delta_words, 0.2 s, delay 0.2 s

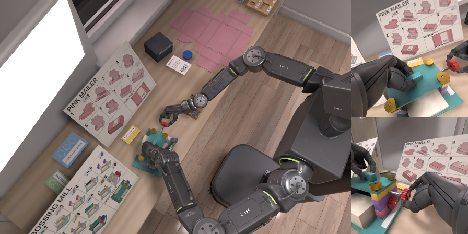R -26 1100 425, -44 66 -61, -90 -29 33, 15, tips 14 21 104, 12 59 105, 6 38 53, -9 36 47, -18 35 43. L -75 1059 300, 12 94 32, 94 0 -35, 10, tips 13 -29 104, 19 -52 105, 6 -52 105, -8 -34 51, -18 -33 46. Base. Camera 1178, 2 92 38, 100 -2 0

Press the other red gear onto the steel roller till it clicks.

R right 0 close 15t502536483i508461479m500500500r500500500l500500500 L right 0 tipaway 0 close 10t506463478i497520491m498521489r500500498l501499498 B500500500
